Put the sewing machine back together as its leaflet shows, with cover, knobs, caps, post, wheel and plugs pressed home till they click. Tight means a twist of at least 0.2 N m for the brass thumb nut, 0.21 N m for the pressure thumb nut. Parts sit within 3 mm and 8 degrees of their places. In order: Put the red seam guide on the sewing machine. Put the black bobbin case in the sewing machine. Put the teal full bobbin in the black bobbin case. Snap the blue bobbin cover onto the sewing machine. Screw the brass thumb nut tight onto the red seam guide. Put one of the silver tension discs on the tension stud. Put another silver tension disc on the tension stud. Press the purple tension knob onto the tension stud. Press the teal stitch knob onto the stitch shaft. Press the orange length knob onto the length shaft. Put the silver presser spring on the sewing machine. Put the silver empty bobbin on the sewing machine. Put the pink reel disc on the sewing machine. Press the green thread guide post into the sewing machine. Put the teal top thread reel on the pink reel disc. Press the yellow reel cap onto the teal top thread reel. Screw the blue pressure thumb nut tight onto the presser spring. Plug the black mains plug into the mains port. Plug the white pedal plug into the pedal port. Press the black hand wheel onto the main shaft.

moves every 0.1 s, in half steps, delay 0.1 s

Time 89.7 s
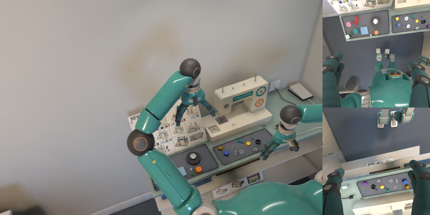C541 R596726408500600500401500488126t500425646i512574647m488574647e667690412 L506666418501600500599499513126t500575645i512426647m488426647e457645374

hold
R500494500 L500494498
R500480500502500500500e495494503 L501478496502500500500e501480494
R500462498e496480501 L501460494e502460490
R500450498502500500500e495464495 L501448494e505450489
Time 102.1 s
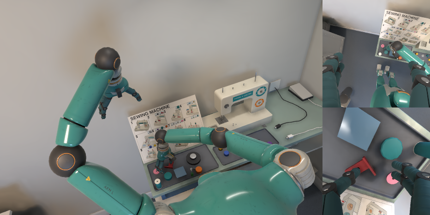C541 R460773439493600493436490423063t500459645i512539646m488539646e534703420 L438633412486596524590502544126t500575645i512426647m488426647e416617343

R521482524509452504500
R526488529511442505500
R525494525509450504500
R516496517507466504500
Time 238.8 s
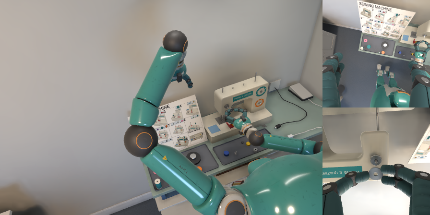C541 R560731491470500595405500470019t500479629i512515630m488516631e649742414 L488634422486596524590502544126t500575645i512426647m488426647e465617353

R496506509
R498506510502502500500
R498504510
R497504512500502500500
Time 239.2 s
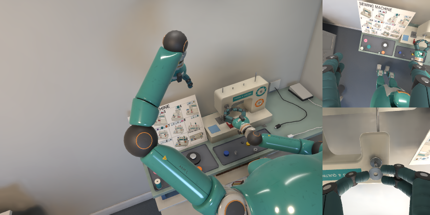C541 R560732493471499596404500471019t500479629i512515630m488516631e647743415 L488634422486596524590502544126t500575645i512426647m488426647e465617353

R495504511500502500500
R496504509
R496504509500502500500
R498502510
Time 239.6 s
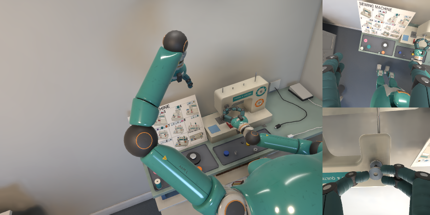C541 R559733495472499596404500472019t500479629i512515630m488516631e646743415 L488634422486596524590502544126t500575645i512426647m488426647e465617353

R498502510
R498502510
R495500511
R495500511
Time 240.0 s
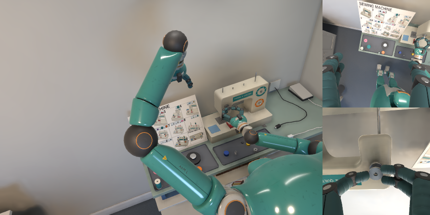C541 R558733498473499596404500473019t500479629i512515630m488516631e644742416 L488634422486596524590502544126t500575645i512426647m488426647e465617353

R498500510
R498500510t500504499i500497499m500495498
R495500511
R496500509
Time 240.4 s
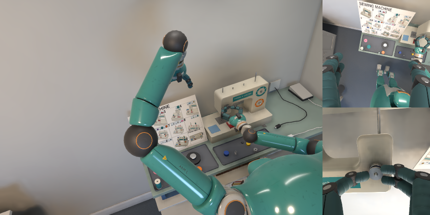C541 R558733500473499596404500473019t500479629i512515630m488516631e643742417 L488634422486596524590502544126t500575645i512426647m488426647e465617353

R499500506
hold
hold
hold
Rt500502499i500499500m500498499
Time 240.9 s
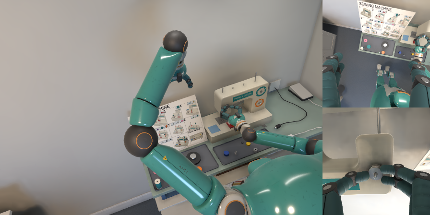C541 R557733501473499596404500473019t500479630i512515630m488516631e642741417 L488634422486596524590502544126t500575645i512426647m488426647e465617353

Rt500500501i500499500m500499500
Rt500498500i500502500m500502500
Rt500497500i500503500m500503500
Rt500495500i500505500m500505500
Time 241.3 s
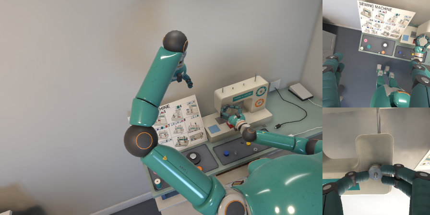C541 R557733501473499596404500473022t500478630i512516631m488517631e642741418 L488634422486596524590502544126t500575645i512426647m488426647e465617353

Rt500495500i500508500m500507500
Rt500497500i500507500m500506500
Rt500499500
hold
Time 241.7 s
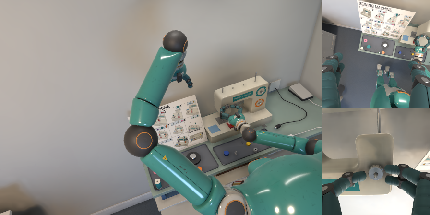C541 R557733501473499596404500473034t500473630i512524631m488524631e642741418 L488634422486596524590502544126t500575645i512426647m488426647e465617353

hold
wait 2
R503500488
R508502475i500501500m500501500
R516504459496500499500
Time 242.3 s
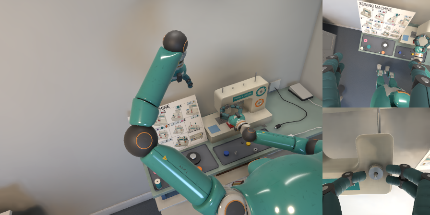C541 R557733500473499596404500473034t500473630i512525631m488525631e643742417 L488634422486596524590502544126t500575645i512426647m488426647e465617353

R527508451488502499500
R542520455470502497500e542498488
R553530460456502493500e550486498
R559534463448502493500
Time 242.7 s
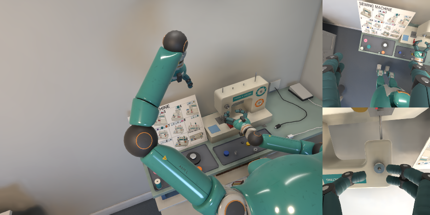C541 R565737490474514595403497474035t500473630i512526631m488526631e652742413 L488634422486596524590502544126t500575645i512426647m488426647e465617353

R560540466446502493500
R560540467444504492500
R560540467442504492500
R560540466443504490500
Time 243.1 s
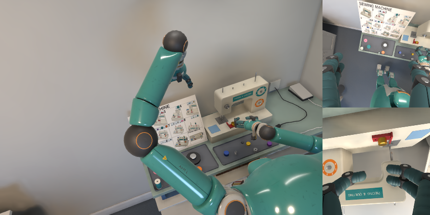C541 R578746482477552582403493478035t500473630i512526631m488526631e660738414 L488634422486596524590502544126t500575645i512426647m488426647e465617353

R560540466443506490500
R560540467443506490500
R560540467445506490500
R560542467445508488500
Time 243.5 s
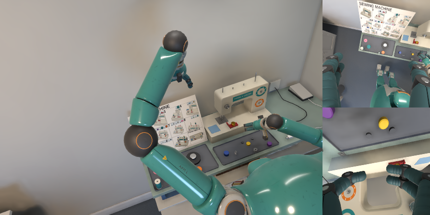C541 R591755474485582555402492484035t500473630i512526631m488526631e665734415 L488634422486596524590502544126t500575645i512426647m488426647e465617353

R558544467443508488500
R557542469446508486500e514472518
R555540470450508487500e523458524
R545530476459506490500e521458522
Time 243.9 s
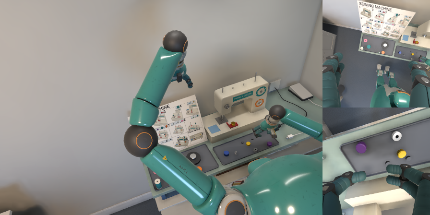C541 R604765466496598518400497493035t500473630i512526631m488526631e669729418 L488634422486596524590502544126t500575645i512426647m488426647e465617353

R531520485471504493500e515468516
R514510493484502496500e506482510
R503504497
hold
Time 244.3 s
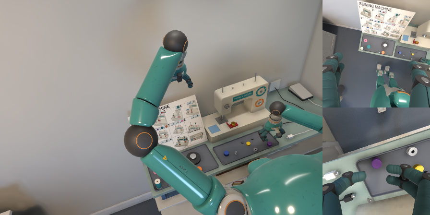C541 R610769463500600500400500496035t500473630i512526631m488526631e670724421 L488634422486596524590502544126t500575645i512426647m488426647e465617353

R500500500
R500502500
R498514500e506492501
R499528498e510488502
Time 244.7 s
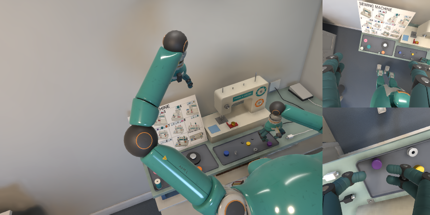C541 R610770462500600500400500495035t500473630i512526631m488526631e671724421 L488634422486596524590502544126t500575645i512426647m488426647e465617353

R500538498e505498497
R499544498
R498536500
R498524500t500505500i500496500m500495500
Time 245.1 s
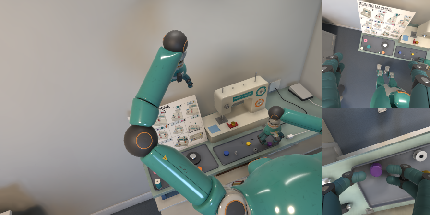C541 R610778462500600500400500496035t500473630i512526631m488526631e671725420 L488634422486596524590502544126t500575645i512426647m488426647e465617353

R500510500i500495500
Rt500505500i500495500m500495500
R500500500i500495500m500495500
Rt500502500i500495500m500495500
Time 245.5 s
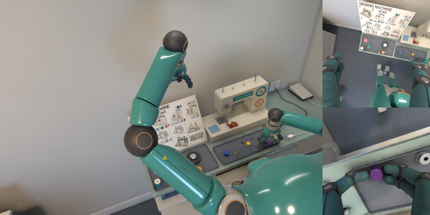C541 R610780462500600500400500496024t500479630i512520631m488520631e671725419 L488634422486596524590502544126t500575645i512426647m488426647e465617353

Rt500502500i500495500m500495500
Rt500503500i500495500m500495500
Rt500499500i500495500m500500499
Rt500498499i500495500
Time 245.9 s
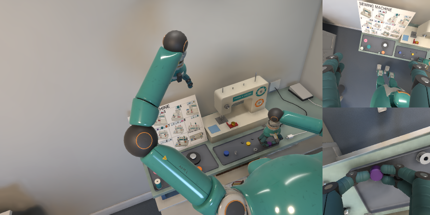C541 R610780462500600500400500496019t500480630i512515631m488517631e671725419 L488634422486596524590502544126t500575645i512426647m488426647e465617353

Rt500502498i500499499m500497499
Rt500506497i500498498m500495498
hold
Rt500506498i500497498m500495498
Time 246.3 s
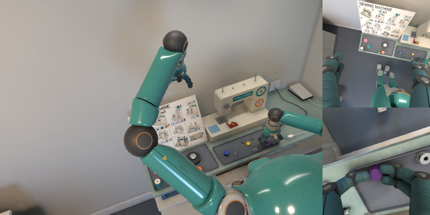C541 R610780462500600500400500496018t500480629i512514631m488516630e671725419 L488634422486596524590502544126t500575645i512426647m488426647e465617353

hold
hold
R500494500i500496498
R498484501504498501500t500506498
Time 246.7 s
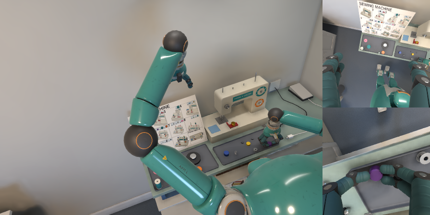C541 R610779462500600500400500496017t500480629i512514631m488516631e671725420 L488634422486596524590502544126t500575645i512426647m488426647e465617353

R488470507514498503500m500494497
R474458512523496508500
R461452517534494511500i500495497
R451452523545492511500m500493496
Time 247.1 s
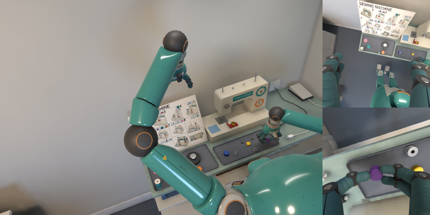C541 R604771465495598517400496492017t500481629i512514631m488516631e672723420 L488634422486596524590502544126t500575645i512426647m488426647e465617353

R446450526549492512500
R444448525550492515500t500506497
R444448527552492513500
R444450525553492511500t500507497i500494497m500492496
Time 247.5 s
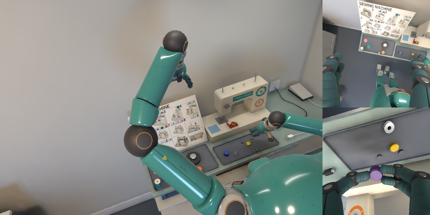C541 R592760471485585551402492484017t500481629i512514631m488516631e671725419 L488634422486596524590502544126t500575645i512426647m488426647e465617353

R442448527553492511500
R444450527553494511500
R444450527553494511500
R444450527553494509500
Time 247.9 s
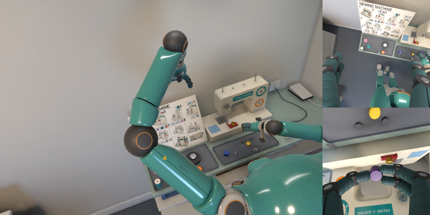C541 R581749477476561575403492477017t500481629i512514631m488516631e668728419 L488634422486596524590502544126t500575645i512426647m488426647e465617353

R445450530553496509500
R446452528553498509500
R446452528554498507500
R446454526552498507500
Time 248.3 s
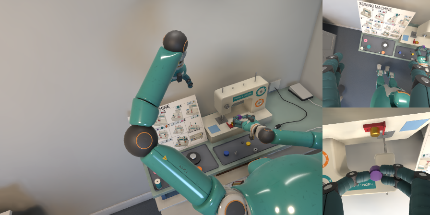C541 R567737484471522593404497471017t500481629i512514631m488516631e657735419 L488634422486596524590502544126t500575645i512426647m488426647e465617353

R460466521540498506500
R474478512524498504500
R488488507514498503500
R495494503
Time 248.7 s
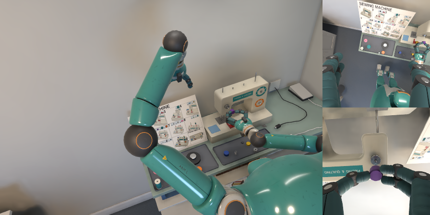C541 R561731488469501595405500469017t500481629i512514631m488516631e652738419 L488634422486596524590502544126t500575645i512426647m488426647e465617353

R498500501502500500500
hold
R500500500
hold
hold
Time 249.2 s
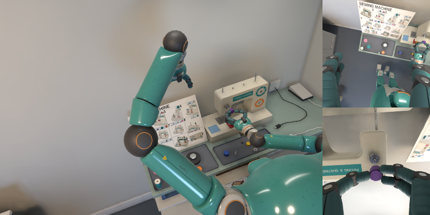C541 R561730488469500595405500469017t500481629i512514631m488516631e652738419 L488634422486596524590502544126t500575645i512426647m488426647e465617353

R501502502
R500504506
R498504508
R498504510
R498504510
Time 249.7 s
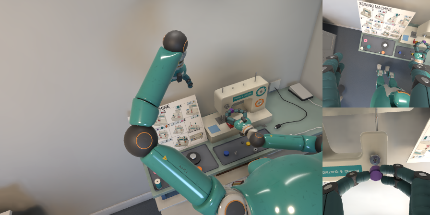C541 R560731489469500595405500469017t500481629i512514631m488516631e651738419 L488634422486596524590502544126t500575645i512426647m488426647e465617353

R498504510500498500500
R498504510
R500506510t500506498m500491495
R500506510
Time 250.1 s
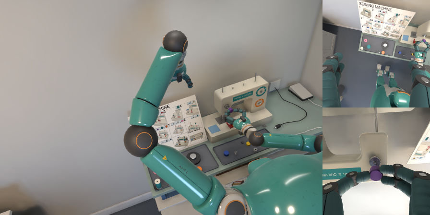C541 R560732491469500595405500469017t500481629i512514631m488516631e651737419 L488634422486596524590502544126t500575645i512426647m488426647e465617353

R498504510502498500500
R498504508
R498504510
R498502510
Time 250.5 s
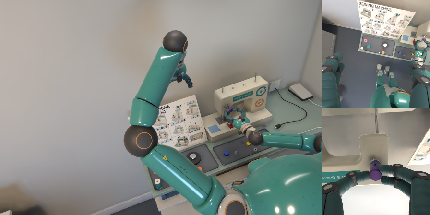C541 R560733493468499595405500468017t500480630i512514631m488516630e651737420 L488634422486596524590502544126t500575645i512426647m488426647e465617353

R498500510
R498502510
R498500510
R496500509
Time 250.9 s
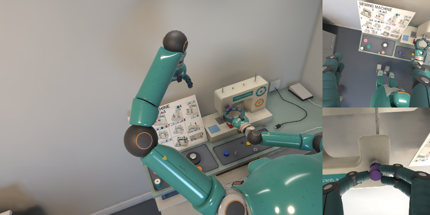C541 R559733495468499595405500468017t500480630i512514631m488516630e650737420 L488634422486596524590502544126t500575645i512426647m488426647e465617353

R497500512
R498500510
R498500508
hold
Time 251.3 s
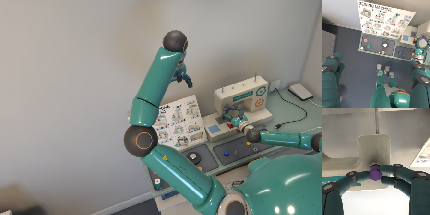C541 R558733497468499595405500468017t500480630i512514631m488516630e649736421 L488634422486596524590502544126t500575645i512426647m488426647e465617353

hold
hold
R499500504t500509497i500493496m500490494
R498500508t500516492i500488492m500485490
R497500512t500521488i500484490m500481487
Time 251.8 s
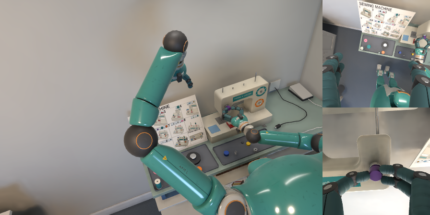C541 R558733498468499595405500468017t500480630i512514631m488516630e649736421 L488634422486596524590502544126t500575645i512426647m488426647e465617353

R496500516
R495500519t500521488i500483490m500480487
R494500523
R493500527t500522486m500482490e492488515
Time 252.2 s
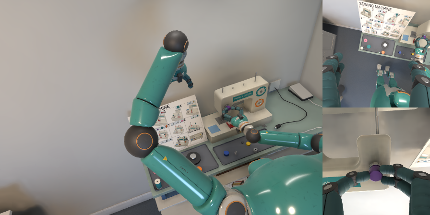C541 R558733498468499595405500468017t500480629i512514630m488516630e648736421 L488633421486596524590502544126t500575645i512426647m488426647e465617353

R492500531
R492500533
R499502504
hold
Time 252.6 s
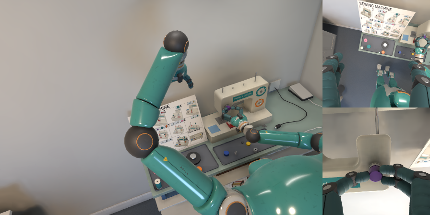C541 R558733498468499595405500468018t500480628i512514629m488516629e648736422 L488633421486596524590502544126t500575645i512426647m488426647e465617353

hold
hold
hold
hold
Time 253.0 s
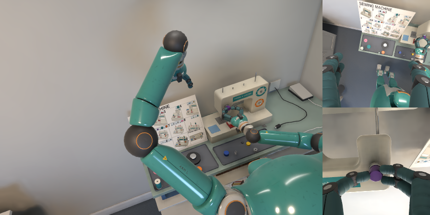C541 R558733498468499595405500468017t500481629i512514630m488516630e648736422 L488634422486596524590502544126t500575645i512426647m488426647e465617353

R500500502
R501500496
R501500496
hold
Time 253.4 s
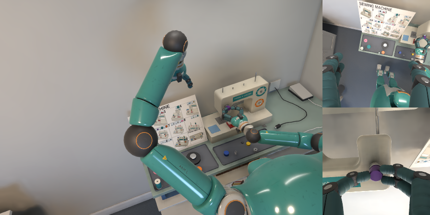C541 R558733498468499595405500468017t500481630i512514631m488516630e649736422 L488634422486596524590502544126t500575645i512426647m488426647e465617353

hold
Rt500511493i500490495m500490495
R500500500t500499500i500499500m500499500
Rt500498500i500501500m500501500
Rt500497500i500503500m500503500
Rt500496500i500504500m500504500
Rt500493500i500509500m500507500
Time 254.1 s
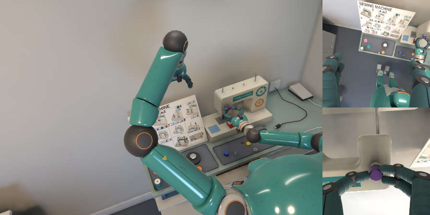C541 R558733498468499595405500468020t500479630i512516631m488517631e649736421 L488634422486596524590502544126t500575645i512426647m488426647e465617353

Rt500496500m500505500
Rt500499500
R499500498
R500500494i500500499
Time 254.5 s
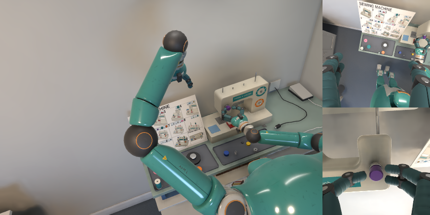C541 R558733498468499595405500468032t500474629i512524631m488523631e649736421 L488634422486596524590502544126t500575645i512426647m488426647e465617353

R501498486498500500500t500499500i500501499m500502499
R489492479488500497500t500491501i500509501m500510501
R470486472477502494500t500490503i500510503m500510503
R445476472465502493500
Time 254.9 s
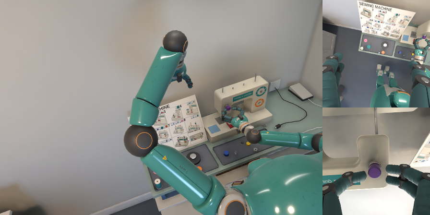C541 R557732494468505595405499468042t500470630i512528631m488529631e647736422 L488634422486596524590502544126t500575645i512426647m488426647e465617353

R428472476455502491500
R416478475450500487500e397460542
R414492474448502487500e386456536
R412506474447502489500
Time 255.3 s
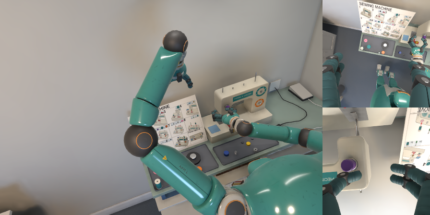C541 R543729489470533589405496470052t500464632i512534633m488533634e632731429 L488634422486596524590502544126t500575645i512426647m488426647e465617353

R416520475447502489500
R431518479459502490500
R452512484471502493500
R477508492484502496500
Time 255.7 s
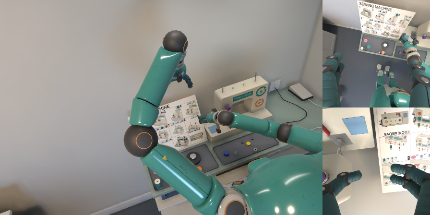C541 R525732483476567570404494473052t500465632i512534633m488534634e605721431 L488634422486596524590502544126t500575645i512426647m488426647e465617353

hold
hold
hold
R500500502
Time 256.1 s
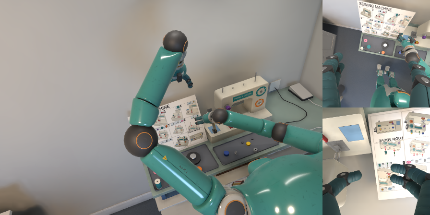C541 R523733482477570568404494474052t500465632i512534633m488534634e604721431 L488634422486596524590502544126t500575645i512426647m488426647e465617353

hold
B500501500
B502505500
B506511499
B509518499
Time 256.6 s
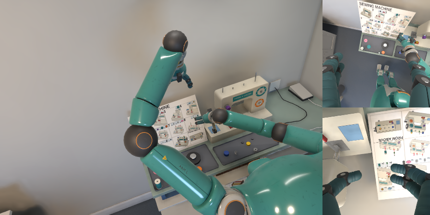C541 R522733482477570568404493474052t500465632i512534633m488534634e603721431 L488633422486596524590502544126t500575645i512426647m488426647e465617353

B512524499
B515528499
B516531499
B517534499
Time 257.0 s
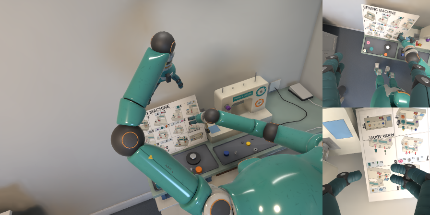C541 R510733485478570568403494475052t500465632i512534633m488534634e589721433 L475634424486596524590502544126t500575645i512426647m488426647e450617356

B517535499
B517534499
B517531498
B515528498
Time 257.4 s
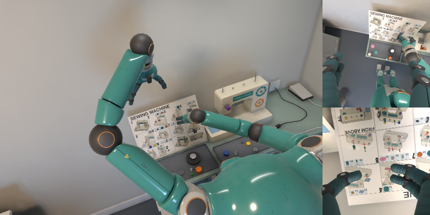C541 R496733487478570568403494475052t500465632i512534633m488534634e577721435 L460634427486596524590502544126t500575645i512426647m488426647e438617358

B512524499
B509519500
B506513500
B503506500
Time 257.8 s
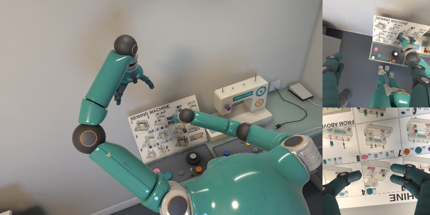C541 R484733490478570568403494475052t500465632i512534633m488534634e565721437 L448634429486596524590502543126t500575645i512426647m488426647e426617360

hold
hold
hold
hold
